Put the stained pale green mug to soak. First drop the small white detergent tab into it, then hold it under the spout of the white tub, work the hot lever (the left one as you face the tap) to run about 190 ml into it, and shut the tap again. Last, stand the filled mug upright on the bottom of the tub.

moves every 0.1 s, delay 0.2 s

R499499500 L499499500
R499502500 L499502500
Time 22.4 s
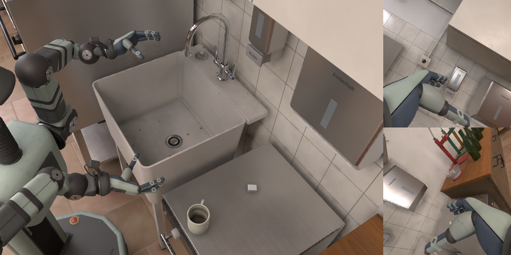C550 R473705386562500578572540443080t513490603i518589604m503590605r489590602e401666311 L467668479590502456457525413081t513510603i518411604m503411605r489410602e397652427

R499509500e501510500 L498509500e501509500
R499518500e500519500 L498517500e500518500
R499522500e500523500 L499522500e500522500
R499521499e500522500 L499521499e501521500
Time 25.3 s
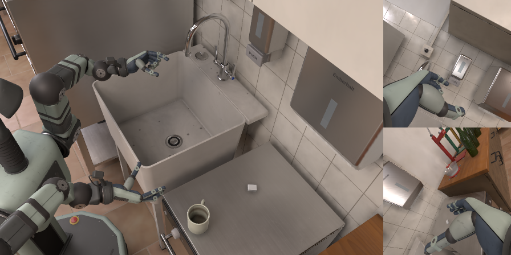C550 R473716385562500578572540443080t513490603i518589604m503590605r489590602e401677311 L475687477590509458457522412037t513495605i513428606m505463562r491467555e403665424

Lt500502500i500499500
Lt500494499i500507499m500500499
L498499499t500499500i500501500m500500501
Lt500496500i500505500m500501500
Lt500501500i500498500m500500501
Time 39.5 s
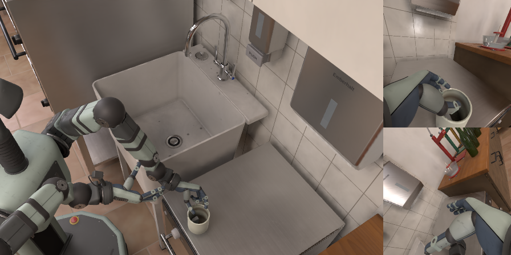C550 R473716385562500578572540443080t513490603i518589604m503590605r489590602e401677311 L511777395536559427410500456021t513484604i513437605m505463562r491466555e441687424

L505475545499491499500
L506476546499489499500
L506476546499488499500e487487515
L506476546499488499500e487488513
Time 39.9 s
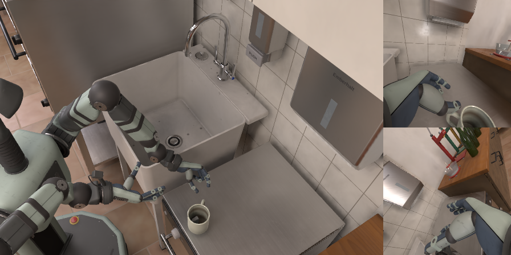C550 R473716385562500578572540443080t513490603i518589604m503590605r489590602e401677311 L513767412543558431415500447021t513484604i513438605m505463562r491466556e437679434

L505477546500488499500
L504477546500488500500
L502478547499488500500
L500479548499489499500
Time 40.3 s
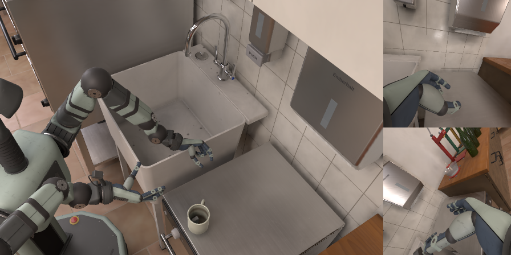C550 R473716385562500578572540443080t513490603i518589604m503590605r489590602e401677311 L516757432555556439426500433021t513484604i513438605m505463562r491466556e431673441

L496482549499489499500
L492484549500489499500
L487487548500489499500e488494511
L483490548500490499500e492496499
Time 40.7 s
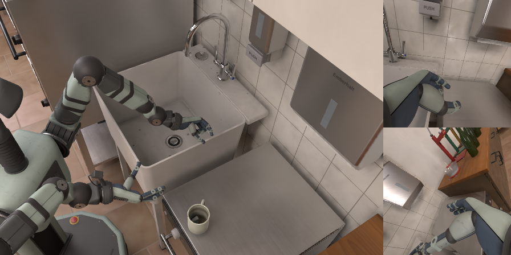C550 R473716386562500578572540443080t513490603i518589604m503590605r489590602e401677311 L516748454566555448438500421021t513484604i513438605m505463562r491466556e424669449

L480492547500490499500e498498490
L477494546500491499500e502500488
L475496545499492499500e506503492
L472499545499492500500e509505497
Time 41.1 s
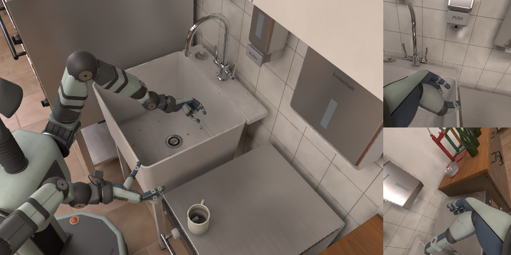C550 R473716386562500578572540443080t513490603i518589604m503590605r489590602e401677311 L509743475574554459451500413021t513484604i513438605m505463562r491466556e420667450

L471499545500492500500e511505501
L471498544500492499500e511506507
L471499544500492499500e510507513
L470499544500492499500e506505520
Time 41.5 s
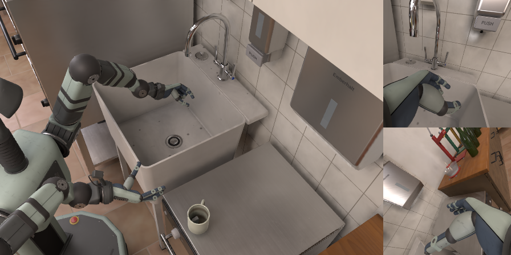C550 R473716386562500578572540443080t513490603i518589604m503590605r489590602e401677311 L498742495579553468462500407021t513484604i513438605m505463562r491466556e423669449

L471499544500492499500e505506523
L471498545500492499500e503507524
L475498546500493499500e499506527
L480498547500493499500e504510526
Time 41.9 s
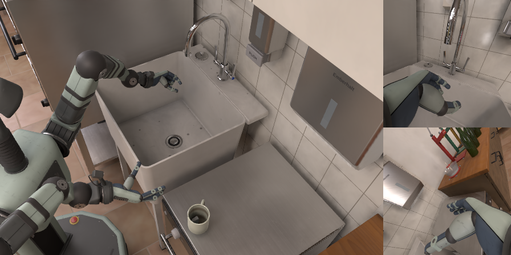C550 R473716386562500578572540443080t513490603i518589604m503590605r489590602e401677311 L485742514583551477473500404021t513484604i513438605m505463562r491466556e425671457

L489497548500493499500e511514523
L501496549500493498500e511515521
L514494546500494498500
L525493542500495498500
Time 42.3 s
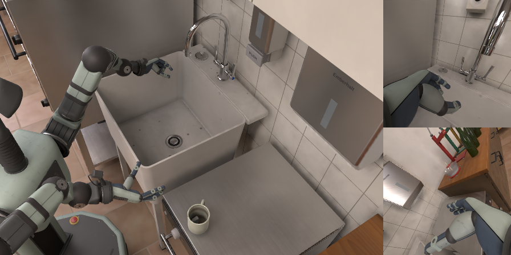C550 R473716386562500578572540443080t513490603i518589604m503590605r489590602e401677311 L477741535585551486484500401021t513484604i513438605m505463562r491466556e427675468

L534493536500496498500
L540493531500497498500
L543493527500498498500
L544493526500499498500
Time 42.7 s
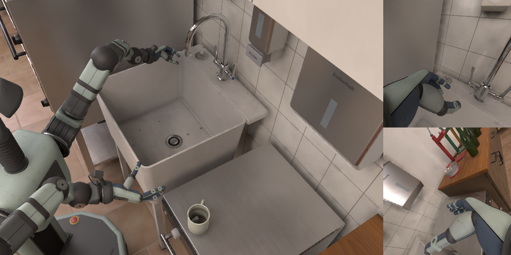C550 R473716386562500578572540443080t513490603i518589604m503590605r489590602e401678311 L486739554587549492490500400021t513484604i513438605m505463562r491466556e430682477

L541493524500499498500
L536493521500498498500
L527494516500498498500
L517495510
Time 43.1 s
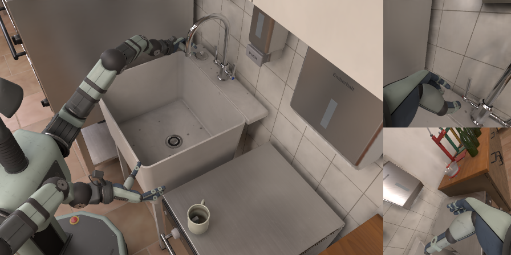C550 R473716386562500578572540443080t513490603i518589604m503590605r489590602e401677311 L505737566588547493492500400021t513484604i513438605m505463562r491466556e434692486

L508497504
L502497500
hold
hold
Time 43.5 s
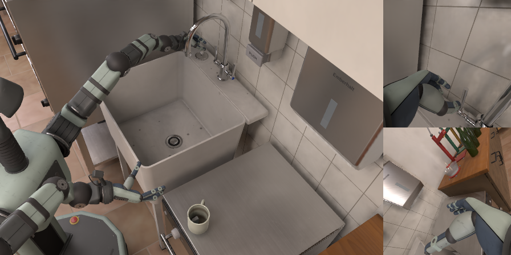C550 R473716386562500578572540443080t513490603i518589604m503590605r489590602e400677311 L514735572589546494493500400021t513484604i513438605m505463562r491466556e435699491

L499499499
hold
hold
L498499498
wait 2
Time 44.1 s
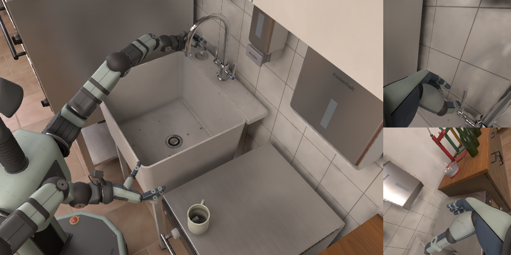C550 R473716386562500578572540443080t513490603i518589604m503590605r489590602e400677311 L514735572589546494493500400021t513484604i513438605m505463562r491466556e435699491

hold
L503500500t500498500i500501500
L509503501
L517506502t500493499i500506499m500500499r500500499
L523508503t500498500i500501500m500500501r500501500
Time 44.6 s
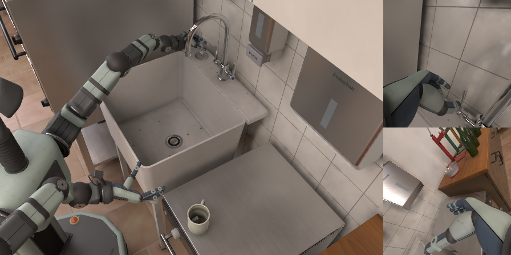C550 R473716386562500578572540443080t513490603i518589604m503590605r489590602e401677311 L515735571589546494493500400021t513484604i513438605m505463562r491466556e435699491

L523509502500500499500t500496500i500503500m500501500r500501500
L520509500t501491498i501508499m500500498r500500498
L514506498t500501500i500499500m500499500r500499500
L509503498i499498500m500499501
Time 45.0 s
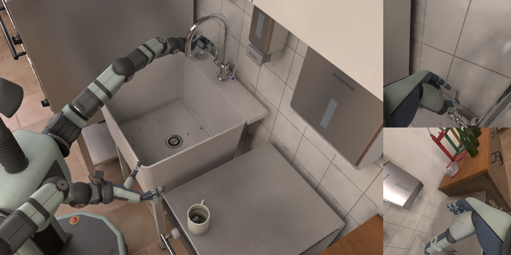C550 R473717386562501578572540443080t513490603i518589604m503590605r489590602e401678311 L524740573589546494493500400015t513480604i513440605m505464562r491467555e438709495

L504500498t499506501i499496501r500500501
hold
hold
hold
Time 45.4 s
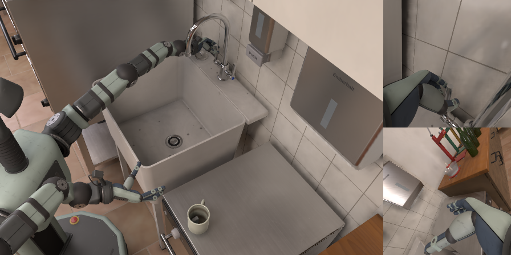C550 R473716386562500578572540443080t513490603i518589604m503590605r489590602e400677311 L529742573589546494493500400015t513479604i513441605m505463562r491466555e439717497

hold
hold
hold
L498498498
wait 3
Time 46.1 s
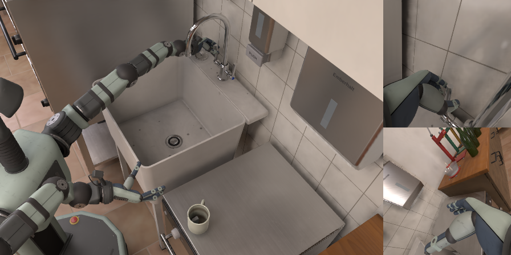C550 R473716386562500578572540443080t513490603i518589604m503590605r489590602e400677311 L529742573589545493493500400016t513481604i513441605m505463563r491466555e439716497

Lt500496500i500503500
Lt500495500i500505500
Lt500495500i500505500
Lt500496500i500505500
Lt500496500i500505500
Lt500496500i500505500
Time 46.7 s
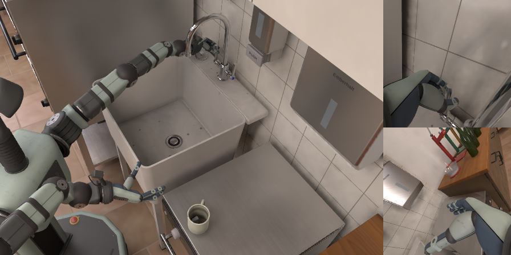C550 R473716386562500578572540443080t513490603i518589604m503590605r489590602e400677311 L529742573589545493493500400010t513476604i513445605m505463563r491466555e439716497

Lt500496500i501506500
Lt500496500i501506500
Lt500496500i501506500
Lt500496500i501506500
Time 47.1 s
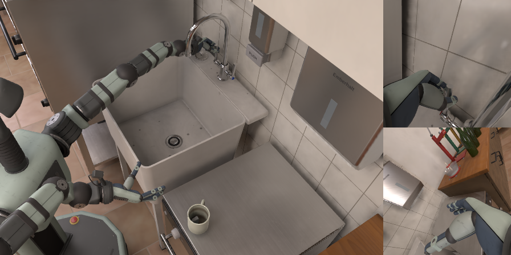C550 R473716386562500578572540443080t513490603i518589604m503590605r489590602e400677311 L529742573589546494493500400002t513472604i513451606m505463563r491466555e439716497

Li500503500
Lt501489496i502513494m500500499r500500499
Lt502477490i504525487m500500497r500500497
Lt504469483i507531480
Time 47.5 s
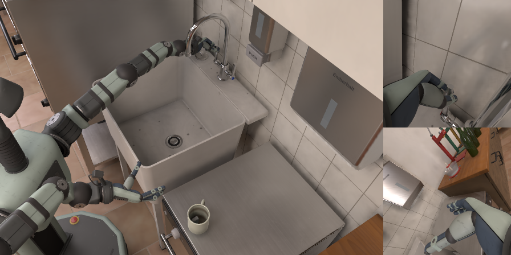C550 R473716386562500578572540443080t513490603i518589604m503590605r489590602e400677311 L529742573589545494493500400000t513470605i514453606m505463563r491466555e439716497

Li506527483m500500497
Lm500500497r500500498
Lr500500498
Lt503474485m500500497r500500498
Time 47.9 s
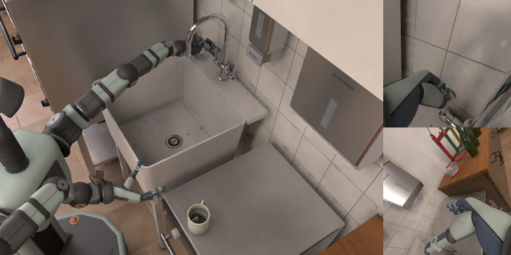C550 R473717386562501578572540443080t513490603i518589604m503590605r489590602e400677310 L530742572589546493493500400000t514466603i514459604m505463559r491466552e439716497

L496498499r500500498
L495498498501499500500m500500498r500499498
L494498498503499500500m500500498r500499498
L493498496505499499500
L490498494508498499500m500500498r500499498e510485482
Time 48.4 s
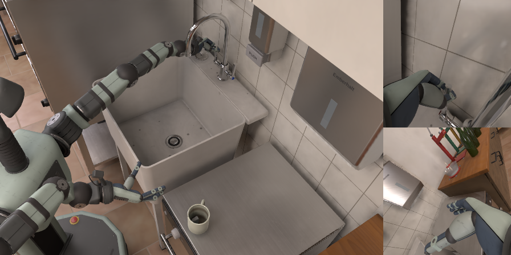C550 R473716386562501578572540443080t513490603i518589604m503590605r489590602e400677311 L530742572589546494493500400000t514465603i514458604m505463556r491466549e439715496

L488499493510497499500e512485478
L488499493510496500500e511488479
L489499493509497500500i506526484m500499499
L491499495506498499500r500499500
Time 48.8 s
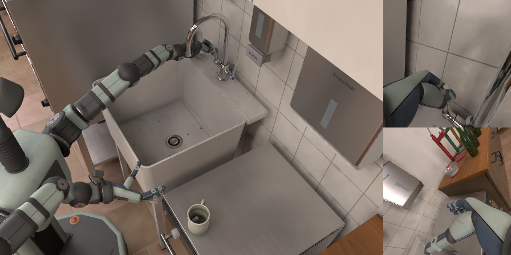C550 R473716386562500578572540443080t513490603i518589604m503590605r489590602e400677311 L527742571589545501496510401000t514465603i514459604m505463554r491464547e443709489

L493498497504498499500t503475486
hold
hold
Li506527483
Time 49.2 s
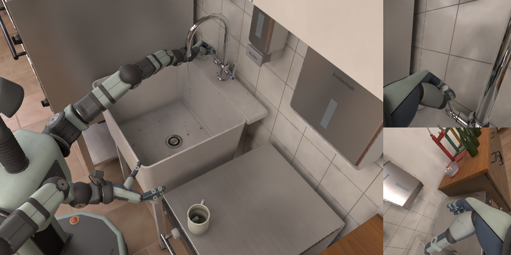C550 R473717386562501578572540443080t513490603i518589604m503590605r489590602e400677311 L525742569590544508499520402000t513464602i514458604m505462553r491464547e445706484

hold
L498498499500500500500
hold
hold
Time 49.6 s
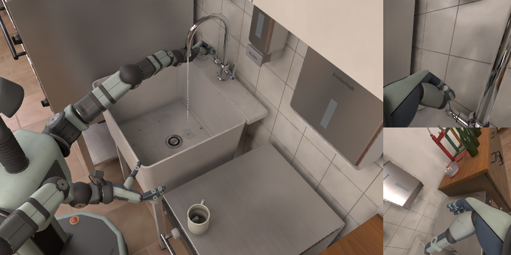C550 R473717386562501578572540443080t513490603i518589604m503590605r489590602e400677311 L525742569590544508499520402000t513464602i514458604m505462553r491463547e445706484

hold
L498498499
hold
Li506526483
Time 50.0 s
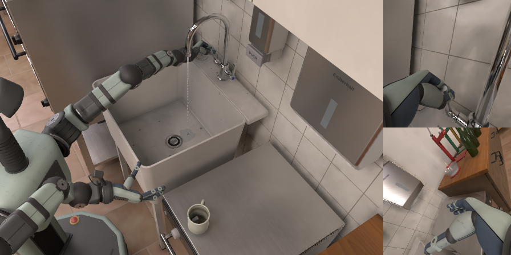C550 R473716386562500578572540443080t513490603i518589604m503590605r489590602e400677311 L525742569590544508499520402000t512464602i514458604m505462553r491463547e445706484

L498499499t505477486
Li506525484
Lt502488493i503513493
Lt500502499i501499501
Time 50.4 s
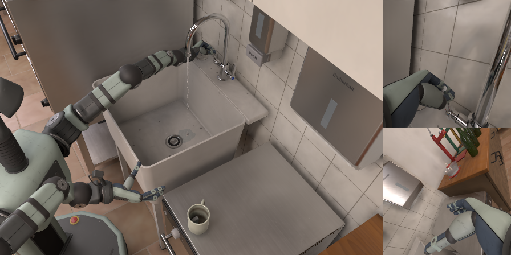C550 R473716386562500578572540443080t513490603i518589604m503590605r489590602e400677311 L525742569589544508499520402000t511464602i514459604m505462553r491463547e445707484

Lt500504499i501496501
Lt499504499i501496501
Lt499503500
hold
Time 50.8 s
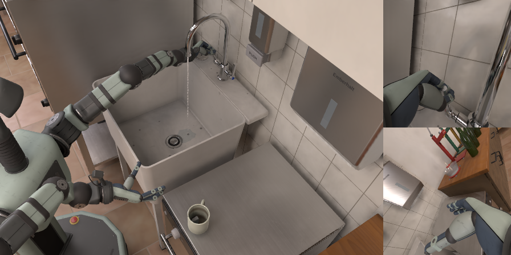C550 R473716386562500578572540443080t513490603i518589604m503590605r489590602e400677311 L525742569589544508499520402000t511467601i515456605m505462553r491463547e445707484

Lt500504501i499495500m500500501r500500501
Lt501509502i498490500m500501504r500501504
Lt502513502i498487500m500502506r500502505
Lt502510502i499489500m500501506r500502506
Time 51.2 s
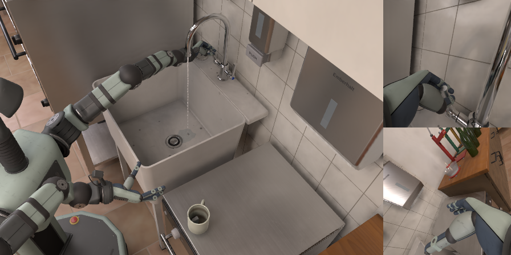C550 R473716386562500578572540443080t513490603i518589604m503590605r489590602e401677311 L525742569589544508499520402000t510469601i515453605m505462553r491463547e445707484

Li499494500m500499503
L499498499m500499504r500501503
L497497499m500500503
L491495500t500500501m500500504r500500501
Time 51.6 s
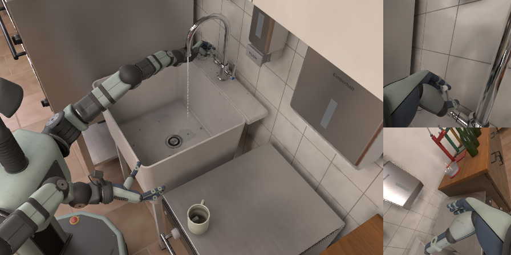C550 R473716386562500578572540443080t513490603i518589604m503590605r489590602e401677311 L525742569589544508499520402017t512481603i513440605m505463559r491466553e445707484

L481492501499500500500t500499501i500501500m500500504r500500501
L471488500499501501500m500500501
L462487496498502501500
L455492489496502501500
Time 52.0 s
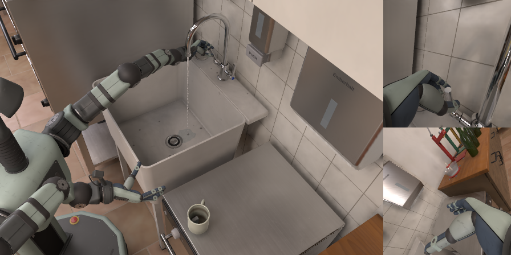C550 R473717386562500578572540443080t513490603i518589604m503590605r489590602e401677311 L521741569589544508499519402018t512482604i513440605m505463563r491466555e444703484

L452497482495503502500e488474487
L452500477495504502500
L453502475495504502500
L454503474495504503500
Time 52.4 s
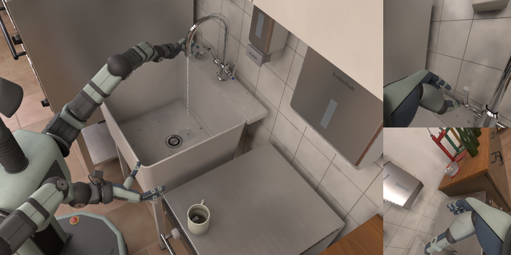C550 R473716386562500578572540443080t513490603i518589604m503590605r489590602e401677311 L503737565589546503496514401016t512481605i513441605m505463563r492466556e439692479

L456503471495505503500
L460503465495507503500
L470503459496509503500
L483503453497511503500
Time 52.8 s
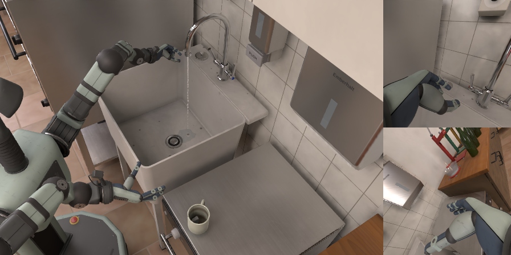C550 R473716386562500578572540443080t513490603i518589604m503590605r489590602e401677311 L482739551587548493489506401016t512481605i513441605m505463563r492466556e431681475

L497503450497512502500
L509502449498513502500e503495482
L518501451499514502500
L524501454500513502500
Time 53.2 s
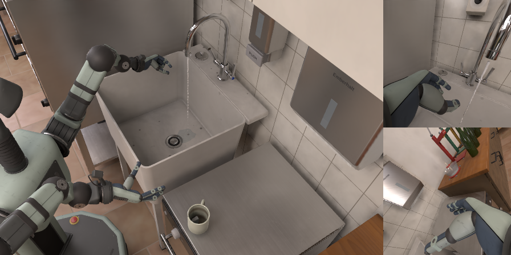C550 R473716386562500578572540443080t513490603i518589604m503590605r489590602e401677311 L476740533584550480477501403016t512481605i513441605m505463563r492466556e428677471

L527500455500513501500
L527500455501512500500
L527500455501512500500
L528499455500512500500e512505476
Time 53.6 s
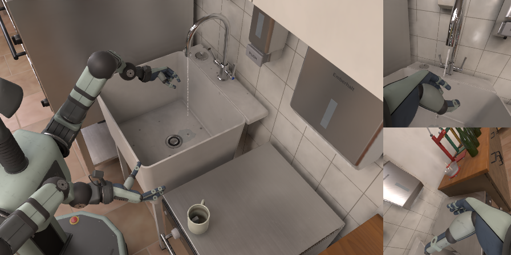C550 R473716386562500578572540443080t513490603i518589604m503590605r489590602e401677311 L486741513578552464458500409016t512481605i513441605m505463563r492466556e431676461

L528499455500513501500
L527500456500513501500
L526501456501512500500
L524502454501513500500
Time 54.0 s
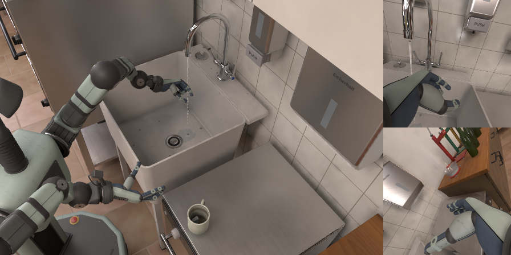C550 R473716386562500578572540443080t513490603i518589604m503590605r489590602e401677311 L499741493569553451442500418016t512481605i513441605m505463563r492466556e436678451

L522504452501514501500e510510481
L520507452501515501500e511512484
L516511452502517500500e511512488
L512514453503518500500e510512492
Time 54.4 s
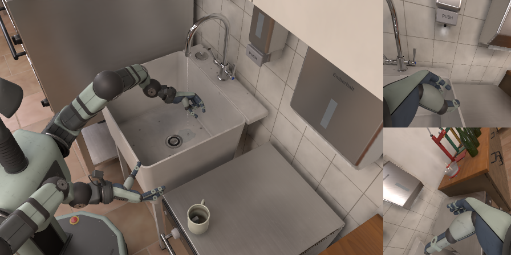C550 R473716386562500578572540443080t513490603i518589604m503590605r489590602e401677311 L510743473558554439427500431016t512481605i513441605m505463563r492466556e439680442

L508516453503518501500e506507499
L505518454503518501500e506507501
L501519456503518500500e510511499
L498522458503518501500e510510502
